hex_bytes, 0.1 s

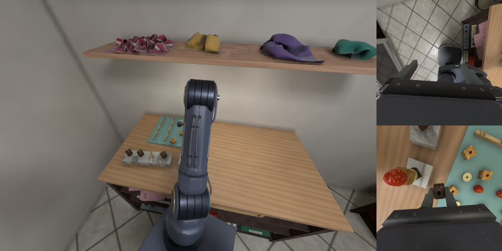R 9 648 538, -16 99 -4, -25 0 97, 27. L -466 292 -130, 0 100 0, 44 0 90, 110. Base. Head -64 43. Camera 1576, 0 69 73, 100 0 0

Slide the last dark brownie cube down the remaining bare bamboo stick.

91E8087B18187FB777C50800800800800800800000800800800800800
